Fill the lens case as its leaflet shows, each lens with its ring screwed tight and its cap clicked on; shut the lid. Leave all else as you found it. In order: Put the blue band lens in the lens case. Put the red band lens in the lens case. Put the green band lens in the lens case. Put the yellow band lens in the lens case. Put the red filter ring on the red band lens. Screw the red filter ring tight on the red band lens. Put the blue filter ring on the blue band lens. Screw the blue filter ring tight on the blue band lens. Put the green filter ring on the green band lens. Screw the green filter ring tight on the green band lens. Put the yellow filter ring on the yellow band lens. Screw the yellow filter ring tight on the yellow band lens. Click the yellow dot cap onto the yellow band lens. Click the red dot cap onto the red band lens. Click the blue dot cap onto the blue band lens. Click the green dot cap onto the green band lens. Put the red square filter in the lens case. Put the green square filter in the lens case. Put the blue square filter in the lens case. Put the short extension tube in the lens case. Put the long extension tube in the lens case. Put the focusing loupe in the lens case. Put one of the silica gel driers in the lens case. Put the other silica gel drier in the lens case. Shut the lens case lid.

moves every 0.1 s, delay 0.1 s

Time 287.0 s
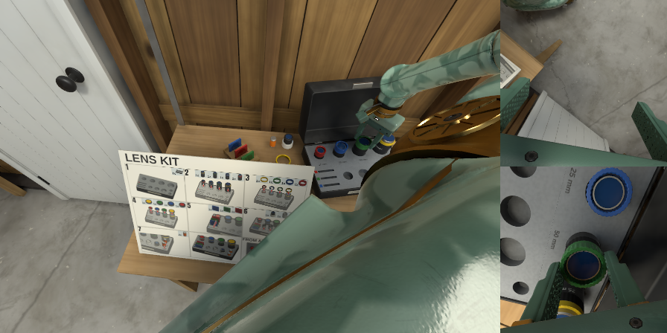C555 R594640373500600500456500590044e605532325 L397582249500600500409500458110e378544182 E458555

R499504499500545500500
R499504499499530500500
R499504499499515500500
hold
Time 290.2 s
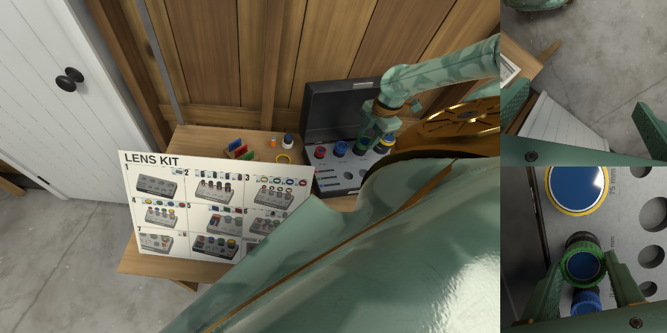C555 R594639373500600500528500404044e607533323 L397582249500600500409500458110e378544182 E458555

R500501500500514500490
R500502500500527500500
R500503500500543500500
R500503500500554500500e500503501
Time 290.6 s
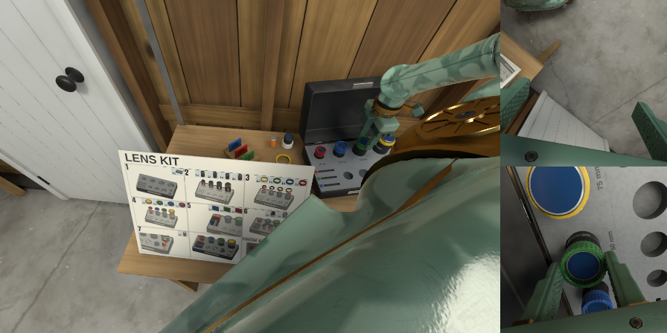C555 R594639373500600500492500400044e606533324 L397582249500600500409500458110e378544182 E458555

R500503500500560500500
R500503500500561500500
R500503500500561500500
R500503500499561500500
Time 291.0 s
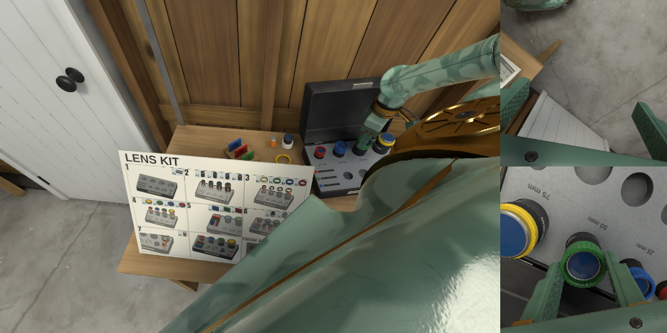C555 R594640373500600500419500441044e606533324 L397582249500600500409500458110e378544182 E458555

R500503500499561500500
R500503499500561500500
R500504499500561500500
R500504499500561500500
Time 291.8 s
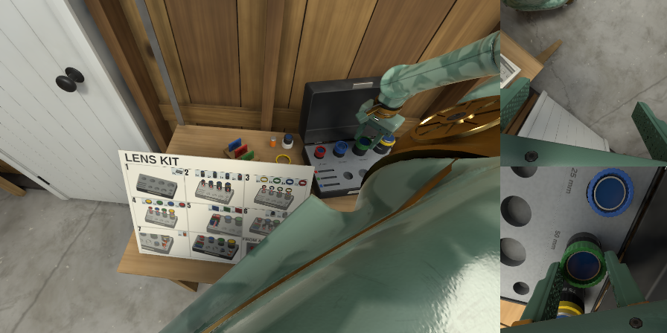C555 R594640373500600500456500590044e606532324 L397582249500600500409500458110e378544182 E458555

R499504500500545500500
R499504500500530500500
R499504500500515500500
hold
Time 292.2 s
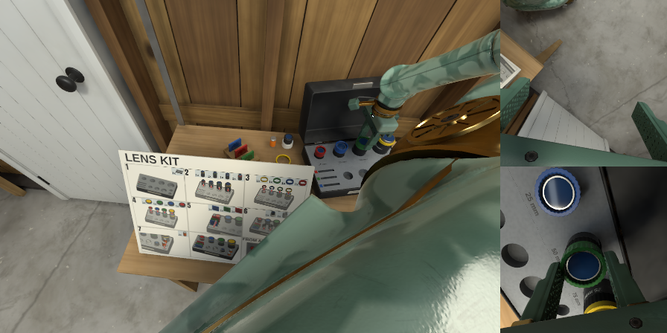C555 R594640373500600500502500600044e605532325 L397582249500600500409500458110e378544182 E458555

hold
R499503500500500501514
R499501500500500501510
hold
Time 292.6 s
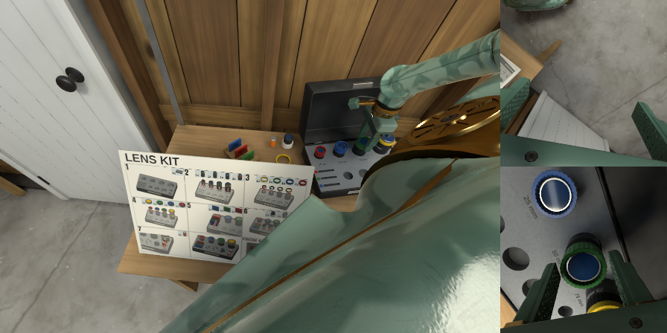C555 R594640373500600500502500600054e605532324 L397582249500600500409500458110e378544182 E458555

R500499499500498500500
R500498499500487500500
R501498500500473500500
R501499500500457500500
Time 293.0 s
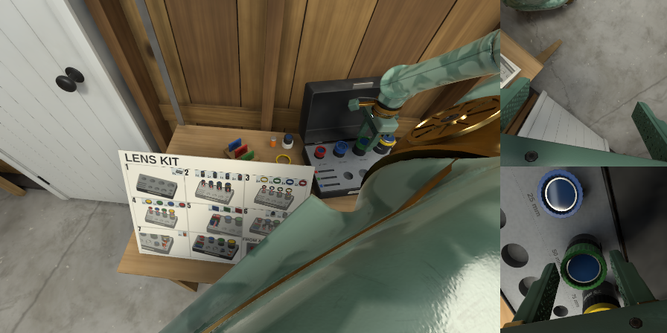C555 R594639373500600500484500599054e606532324 L397582249500600500409500458110e378544182 E458555

R501500500500446500500
R500499500500441500500
R499499500500440500500
R500500499500440500500
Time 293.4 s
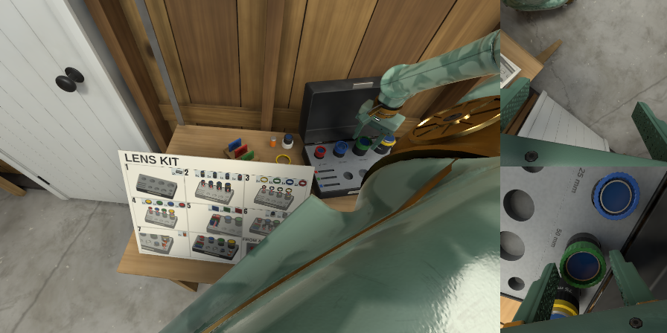C555 R594639373500600500417500556054e606532324 L397582249500600500409500458110e378544182 E458555

R500500499500440500500
R500500500500439500500
R500500500500439500500e503504497
R500500500500439500500
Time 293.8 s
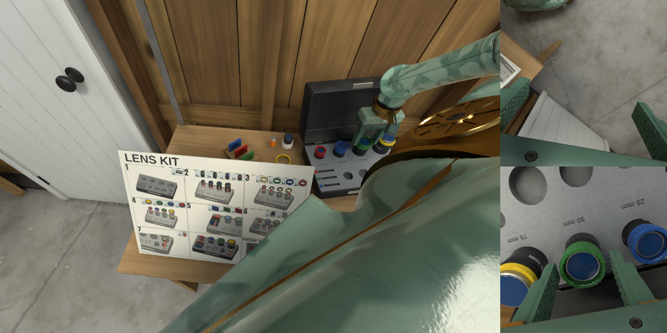C555 R594640373500600500404500472054e606533323 L397582249500600500409500458110e378544182 E458555

R500499500500440501500
R501500499499440500500
R501500500500440500500
R500500500500440500500
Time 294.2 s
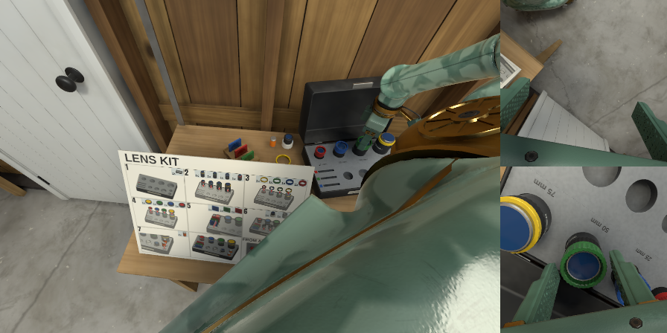C555 R594640373500600500460500408054e607533323 L397582249500600500409500458110e378544182 E458555

R500499500500443500500
R500499500500455500500
R500500500500471500460
R500500500500486500460
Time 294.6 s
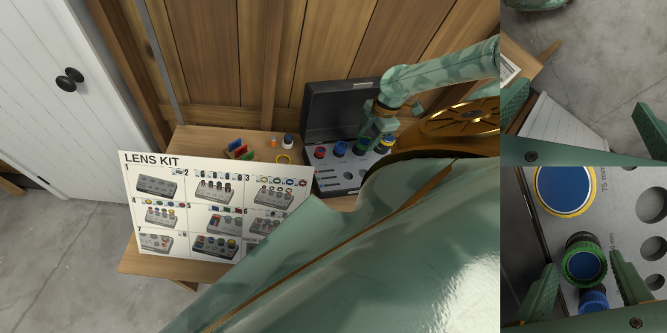C555 R594639373500600500524500403044e607534323 L397582249500600500409500458110e378544182 E458555

R500500500500495500460
R500500499500499500490
R500500499500503500490
R500501499500514500490
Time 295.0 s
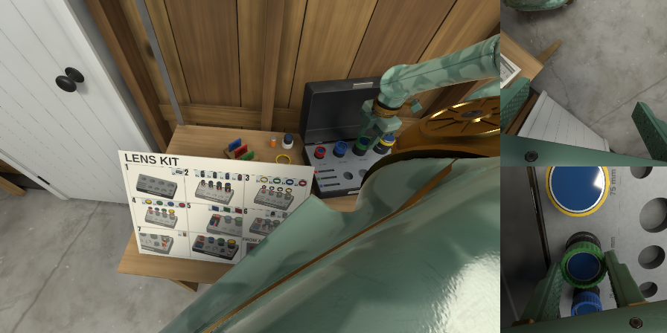C555 R594639373500600500527500404044e607533323 L397582249500600500409500458110e378544182 E458555

R500502500500527500500
R500503500500542500500
R500503500500554500500
R500504500500559500500
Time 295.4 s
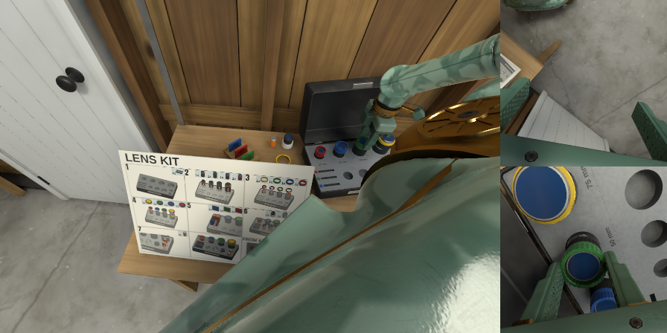C555 R594640373500600500472500404044e607533324 L397582249500600500409500458110e378544182 E458555

R500504500500560500500
R500505500500560500500e500504501
R500506500500560500500
R500507500500560500500
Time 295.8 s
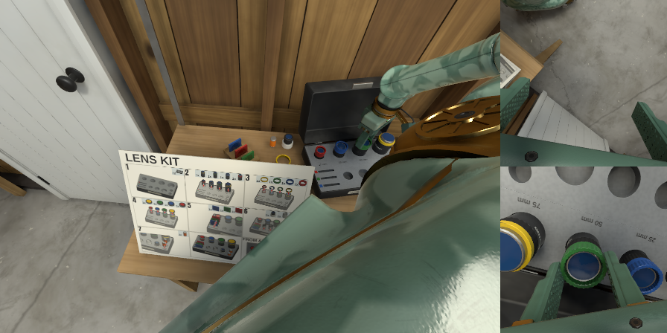C555 R594640373500600500409500458044e607534324 L397582249500600500409500458110e378545182 E458555

R500507500500561500500
R500508500499561500500
R500508500500560500500
R500509500500559500500
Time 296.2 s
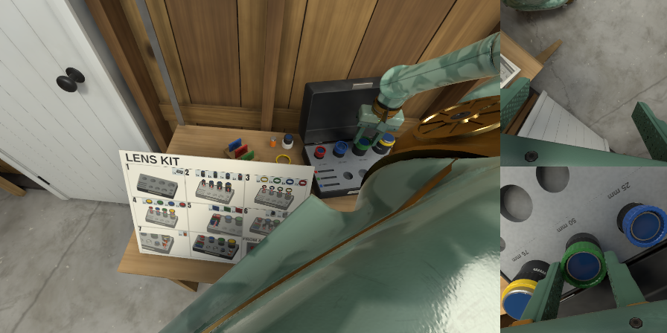C555 R594640373500600500409500542044e606533325 L397582249500600500409500458110e378545182 E458555

R500509500500560500500
R500509500499560500500
R500509499499558500500
R500509499499545500500
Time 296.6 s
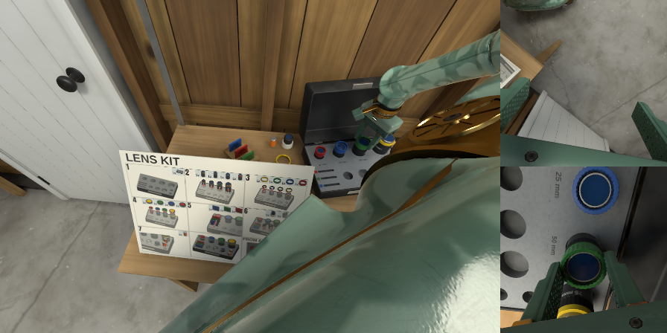C555 R594640374500600500471500596043e606533325 L397582249500600500409500458110e378545183 E458555

R500509499499530500500
R500509499500517500500
R500509499500510500500
R500509499499505500500
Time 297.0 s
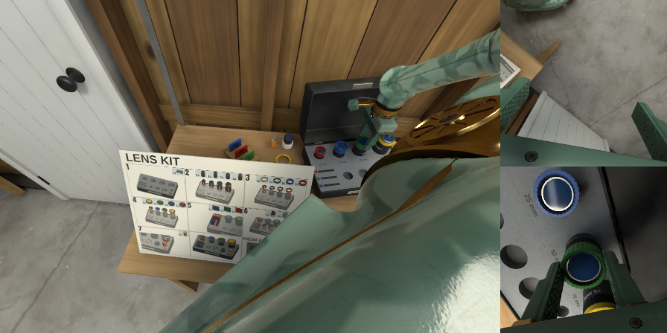C555 R594640374500600501500499600043e605532325 L397582249500600500409500458110e378545182 E458555

hold
hold
R500505499500501500515
R500502499499501500512
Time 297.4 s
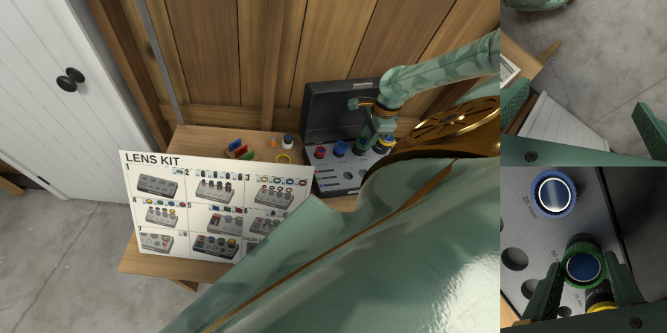C555 R594640373500600501502499600045e605532325 L397582249500600500409500458110e378545182 E458555

R500501499
R500498500500499500500
R500496499501492500500
R500494500500484501500e503498496
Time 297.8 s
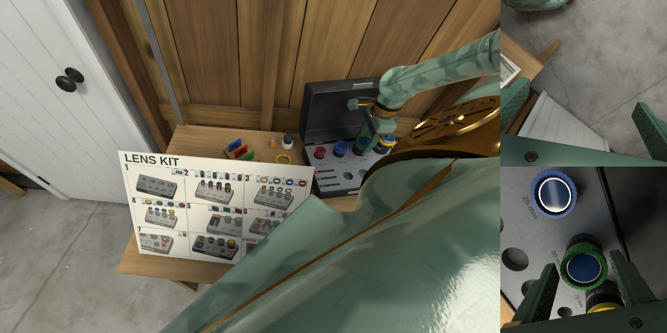C555 R594640373500600500498500600055e605532325 L397582249500600500409500458110e378544182 E458555

R499486500500482501500e505495494
R495477499500483500508e507489490
R482469496500477500500
R467466494499469501509
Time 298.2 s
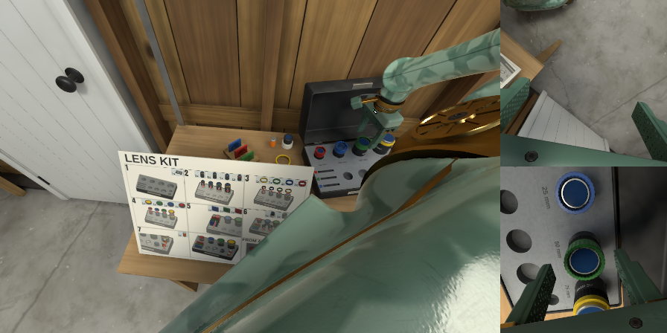C555 R591632372500600500470500595063e608528321 L396582249500600500409500458110e378545182 E458555

R457470493499464501500
R453478493500462500500
R449490494501460499500
R445502494502460498500
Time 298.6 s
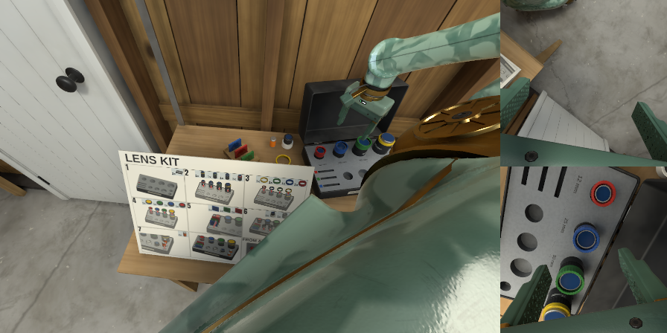C555 R572622370500600500424500566072e607527321 L396582249500600500409500458110e378545182 E458555

R442513495503460498500
R441521496504459499500
R441528496503458500500
R442533496501456501500
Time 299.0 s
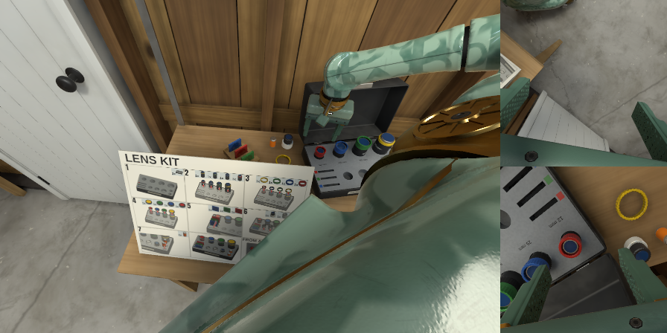C555 R547630368501600505401500512072e600540331 L396582249500600500409500458110e378545182 E458555

R453539498498459500500
R466542499495466499500
R482535500496479499500
R493525500498491500500
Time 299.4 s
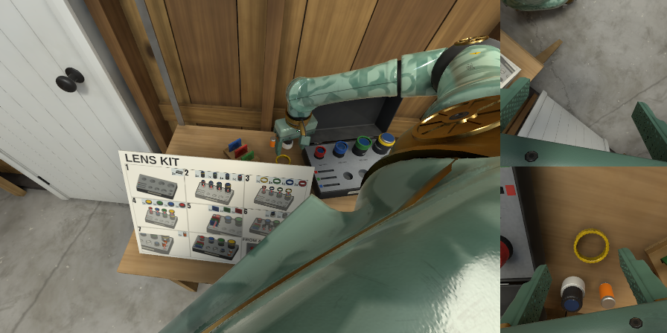C555 R532646367500600500407500464072e588556337 L397582249500600500409500458110e378545182 E458555

R500512500
hold
R501500500
hold
hold
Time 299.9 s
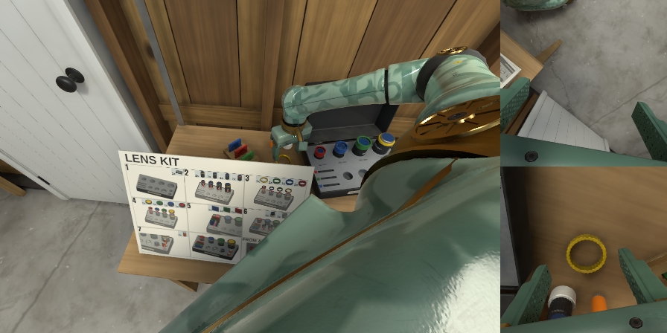C555 R532650368500600500407500462072e587558338 L396582249500600500409500458110e378545182 E458555

hold
R498508502
R496517504e489509504
R496522504
R497520504
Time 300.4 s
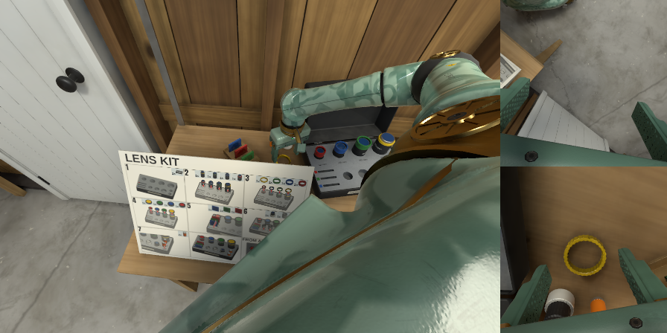C555 R531654369500600500407500462072e583561339 L396582249500600500409500458110e378545182 E458555

R500515501
R500510500
R500506500
R500504500
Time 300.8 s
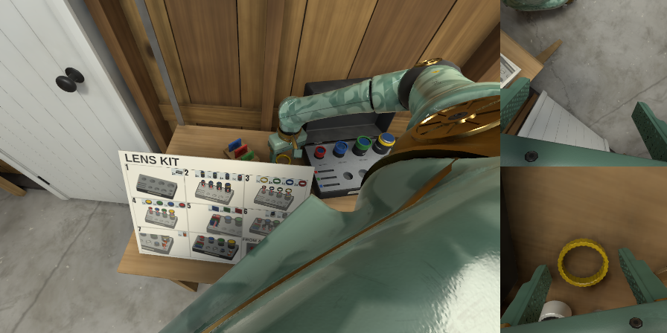C555 R530660369500600500407500462072e581564339 L396582249500600500409500458110e378545182 E458555

hold
hold
hold
R500499500500500500460
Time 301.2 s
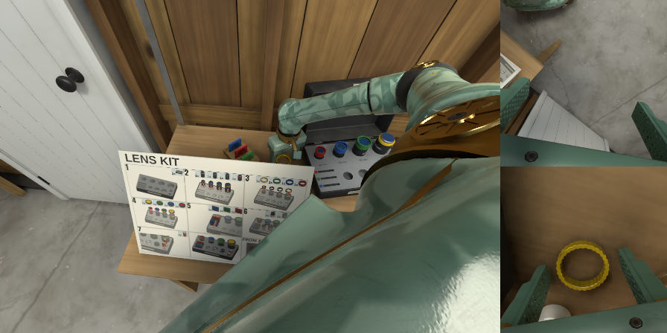C555 R530661369500600500407500462072e581564339 L396582249500600500409500458110e378545182 E458555

R500500500500500500460
R500500500500500500460
R500500500500500500490
R500499500500500500490
R500499500500500500490
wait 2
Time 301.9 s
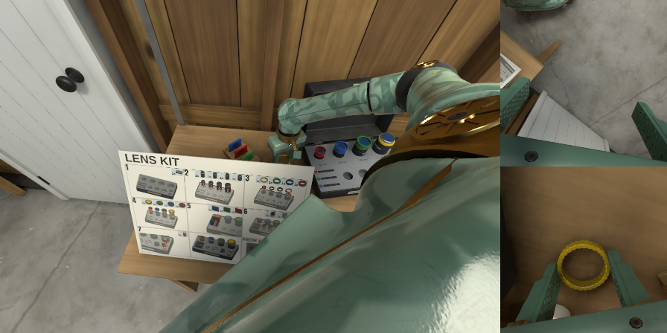C555 R530661369500600500407500462050e581564339 L396582249500600500409500458110e378545182 E458555

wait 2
R501488499500499500500
R504474498500495500500
R512459495500483500500
R521452491500471500500
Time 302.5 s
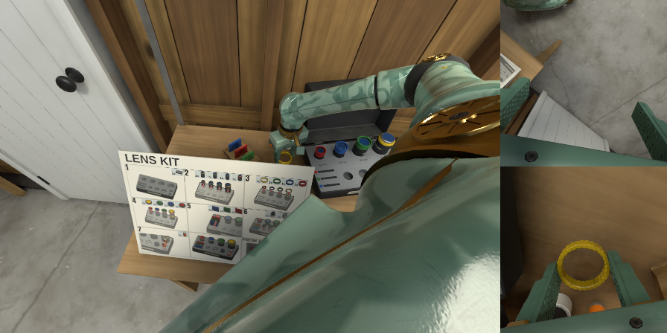C555 R532651368500600500412500453050e586558338 L397582249500600500409500458110e378545182 E458555

R529452490500465500500
R534455492499464499500
R539460495499465499500
R543466497499466500500
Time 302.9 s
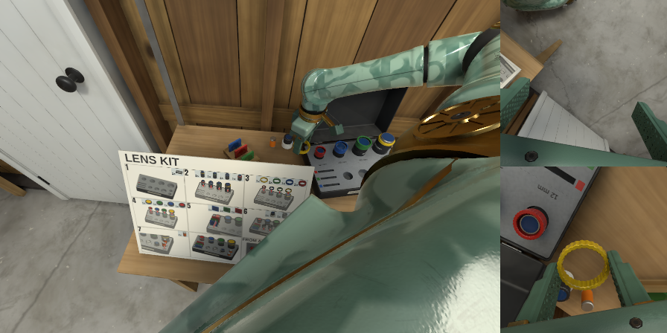C555 R545632366500600501446501416050e599542331 L396582249500600500409500458110e378545182 E458555

R550468499499465500500
R557469501499464500500
R562473503499462500500e520467469
R564479505500461500500e517476470
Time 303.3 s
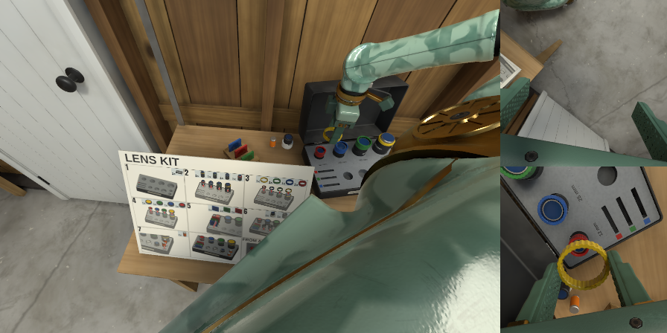C555 R568620366500600500495500400050e608525320 L397582249500600500409500458110e378545182 E458555

R564490508500459500500e513487476
R565500512500457499500
R564511515500456499500
R560520516501457500500
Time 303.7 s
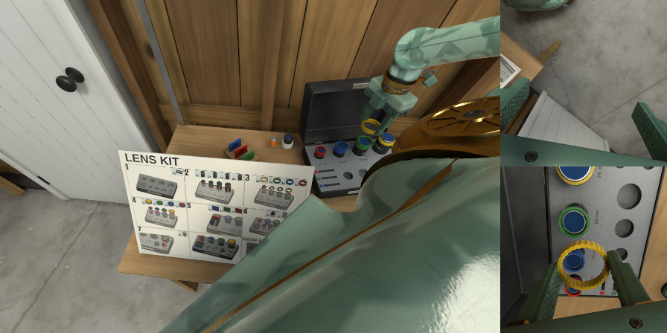C555 R595619370500600499552500415050e612523313 L397582249500600500409500458110e378544182 E458555

R552526515501462500500
R542527513501469499500
R525525508501481499500
R510520503
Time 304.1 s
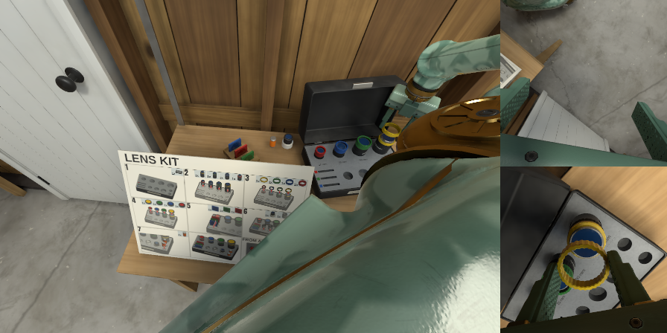C555 R612629375499600500583501445050e611531317 L396582249500600500409500458110e378544182 E458555

R502511501500498499500
R499504500
hold
hold
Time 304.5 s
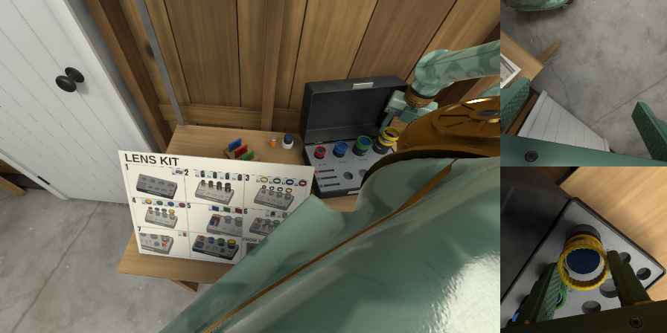C555 R613632375500600500584500446050e610532319 L397582249500600500409500458110e378544182 E458555

hold
R500502499
R500504500
R500506500
R499506500
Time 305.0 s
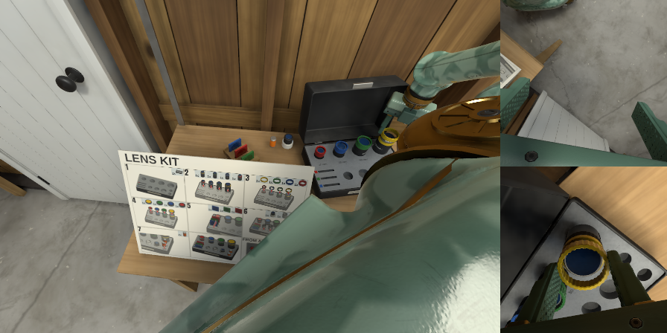C555 R613634375500600500584500446050e609533319 L397582249500600500409500458110e378544182 E458555

R499506500
R500505500
R500499500
R500497500
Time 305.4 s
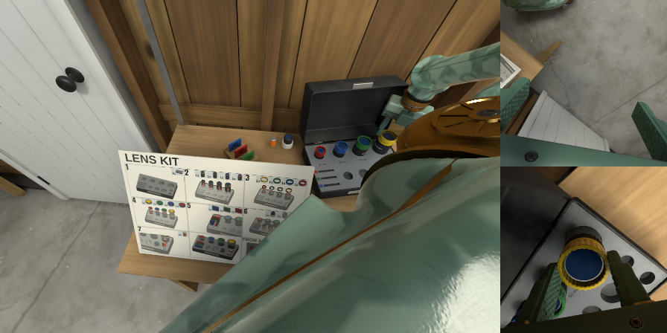C555 R613636375500600500584500446050e609534320 L397582249500600500409500458110e378544182 E458555

hold
hold
hold
hold
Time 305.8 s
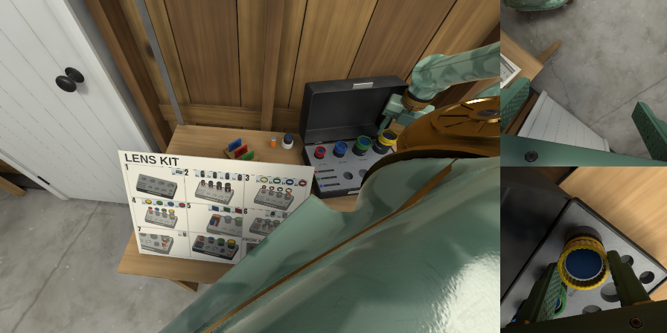C555 R613635375500600500584500446050e609534320 L397582249500600500409500458110e378544182 E458555

R500504499500513500500
R500507499500527500500
R500506499500541500500
R500504500500551500500
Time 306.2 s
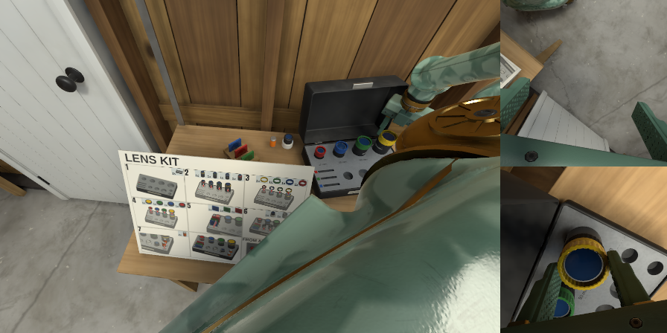C555 R613636376500600500561500421049e609534321 L397582249500600500409500458110e378544182 E458555

R500504500500557500500
R500504500500558500500
R500504500500558500500
R501504499500558500500
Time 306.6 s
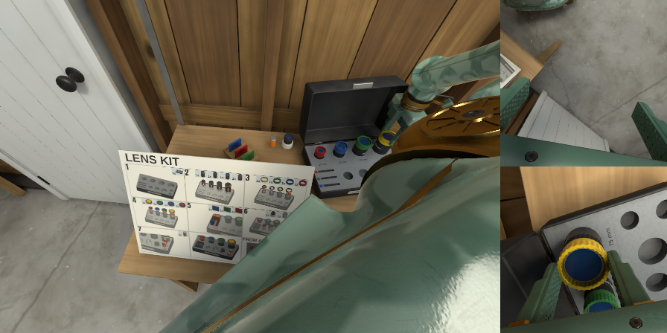C555 R613636376500600500483500401049e608533322 L397582249500600500409500458110e378544182 E458555

R501504499500558500500
R501504499499558500500
R501504499499558500500
R501504498499558499500
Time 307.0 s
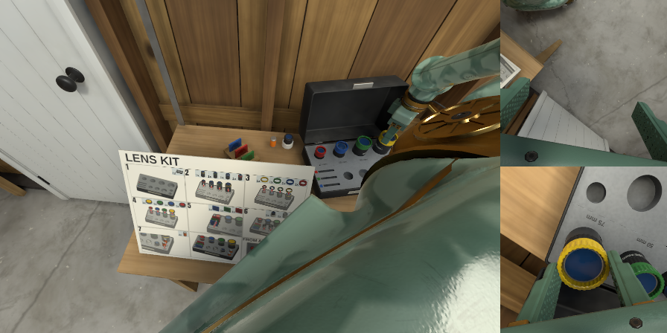C555 R613636376500600501416500446049e607532323 L397582249500600500409500458110e378544182 E458555

R501504498499558499500
R500504498499557500500
R500504498499558500500
R500505498499557500500
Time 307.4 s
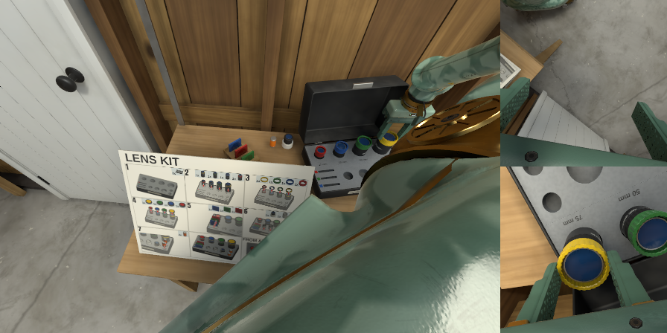C555 R613636375500600501404500526049e606531324 L397582249500600500409500458110e378544182 E458555

R500505498499557500500e500503500
R499505498499558500500
R499505498499558500500
R499505498499558500500
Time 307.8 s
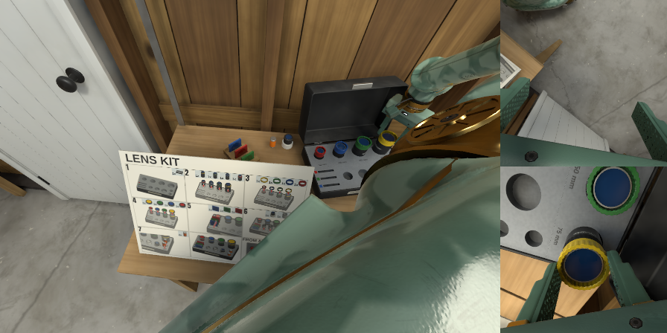C555 R613637376500600501454499589049e606531324 L396582249500600500409500458110e378545182 E458555

R499505498499558500500
R499505498499555500500
R499505498499542500500
R498505498499527500500
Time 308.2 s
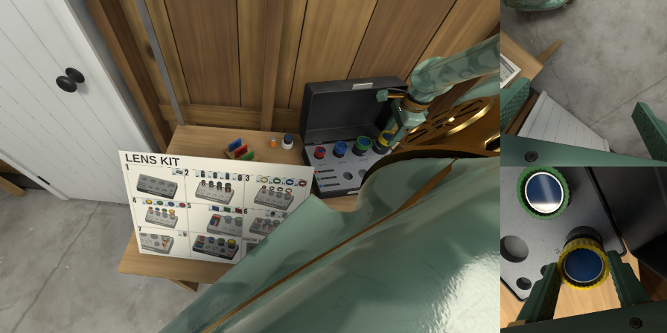C555 R613637375500600501527499596049e605530325 L396582249500600500409500458110e378545182 E458555

R498505498499514500500
hold
hold
hold
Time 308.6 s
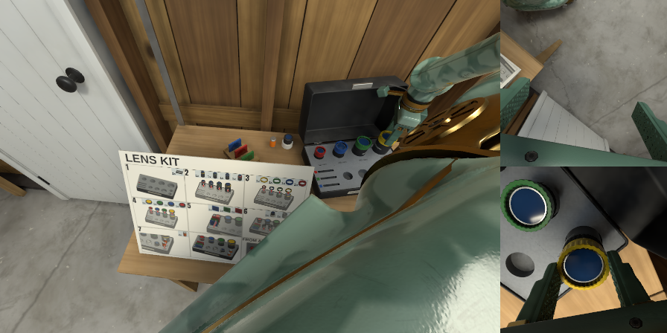C555 R613637375501600501539499592049e605530325 L396582249500600500409500458110e378545182 E458555

R499503499499499501514
R499501499499499501510
R500499500
R500498500500498500500
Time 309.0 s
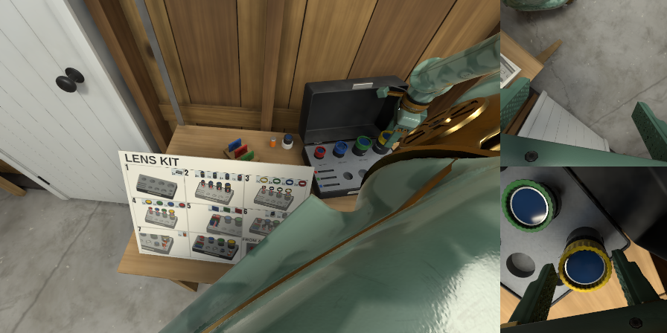C555 R613637375500600500538500592059e605530325 L396582249500600500409500458110e378545182 E458555

R500498500500487500500
R500498500500474500500
R500499500500459500500
R500500500500449500500
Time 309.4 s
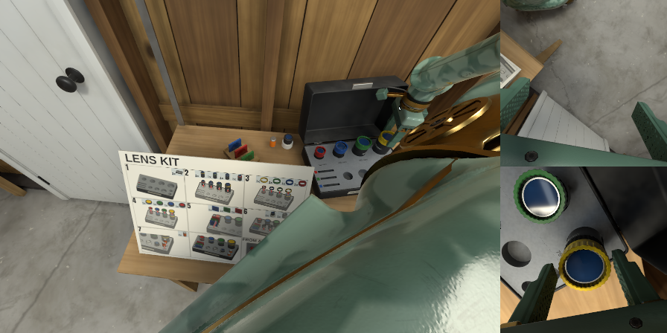C555 R613637375500600500505500600059e605530324 L396582249500600500409500458110e378545182 E458555

R500500500500444500500
R500500500500443500500
R500500499500442500500
R500500499500442501500
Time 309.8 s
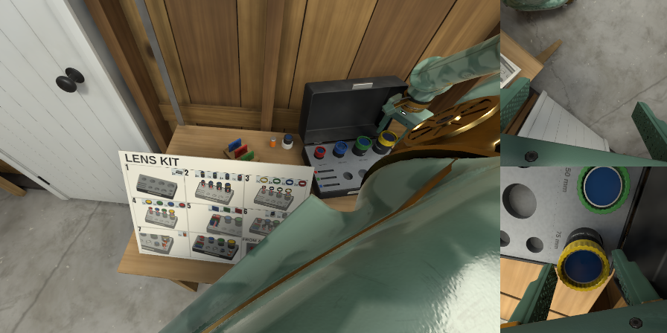C555 R613637375500600500430500572059e606531324 L396582249500600500409500458110e378545182 E458555

R500499500500442501500
R500499500500443500500
R501500500500443500500
R500500500500443500500
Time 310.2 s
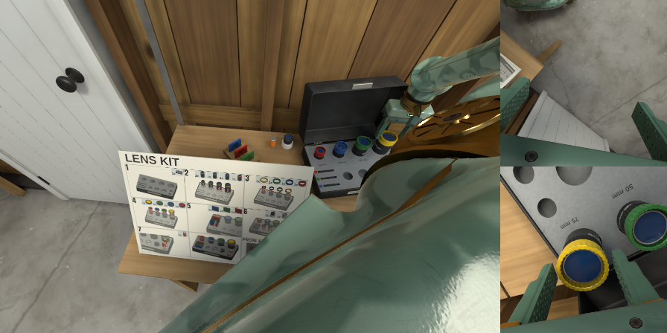C555 R613636375500600500400500497059e607531323 L396582249500600500409500458110e378545182 E458555

R500500500500442500500
R500499499500442500500
R501500499500442500500
R500500500500443500500e503504496
